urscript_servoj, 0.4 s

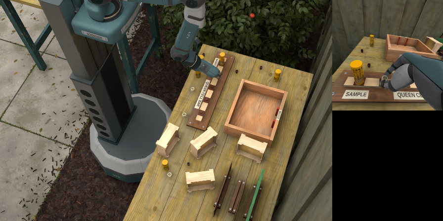R joints -13 82 115 -63 44, 474 129 51, 18 47 -87, 94 -35 0, 6, tips 15 32 125, 16 60 126, 7 44 68. Torso joints 940. Camera 800 -906 1662, -25 42 -87, 92 39 -8
servoj([-0.2237, 1.4289, 2.0089, -1.1017, 0.7637])
rq_move(240)
set_thumb([0.015, 0.032, 0.125])
set_index([0.016, 0.060, 0.126])
set_middle([0.007, 0.044, 0.068])
set_torso([0.940])

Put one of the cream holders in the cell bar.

servoj([-0.2243, 1.4329, 2.0065, -1.1030, 0.7640])
rq_move(222)
set_thumb([0.015, 0.026, 0.125])
set_index([0.015, 0.066, 0.126])
